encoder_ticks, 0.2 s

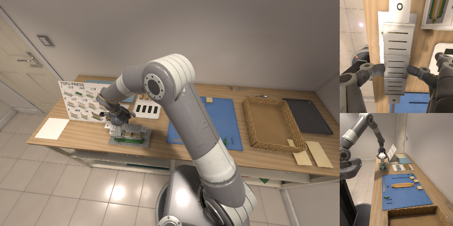R joints -45 43 20 93 -34 55 55, 361 514 145, 1 0 -100, 100 7 1, 47, tips 0 -37 160, 30 98 175, 0 34 162, -30 95 176. Torso joints 875. Base. Head 10 55. Camera 11 169 873, 57 10 -82, 17 -99 0
1533,2532,2277,3111,1664,2670,2673,47,0,-37,160,30,98,175,0,34,162,-30,95,176,875,0,0,2048,2161,2673

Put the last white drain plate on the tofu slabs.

1529,2549,2271,3112,1663,2648,2685,32,0,-31,158,30,99,175,0,25,159,-30,96,176,875,0,0,2048,2161,2673
